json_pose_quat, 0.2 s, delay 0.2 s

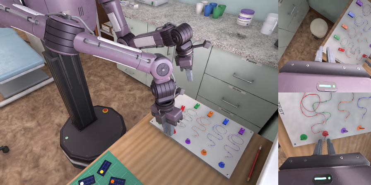R 637 34 22, 25 0 -97, 97 0 25, 15. L 567 276 116, 30 15 -94, 47 -88 0, 12. Camera 826 -336 611, -50 53 -69, 73 68 -1
{"right": {"position": [0.637, 0.034, 0.022], "rotation": [0.088, 0.702, 0.701, 0.089], "gripper": 0.015}, "left": {"position": [0.567, 0.276, 0.116], "rotation": [0.039, -0.956, -0.239, -0.166], "gripper": 0.012}}

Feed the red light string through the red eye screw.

{"right": {"position": [0.639, 0.034, 0.016], "rotation": [0.088, 0.702, 0.701, 0.090]}, "left": {"rotation": [0.040, -0.956, -0.239, -0.166]}}
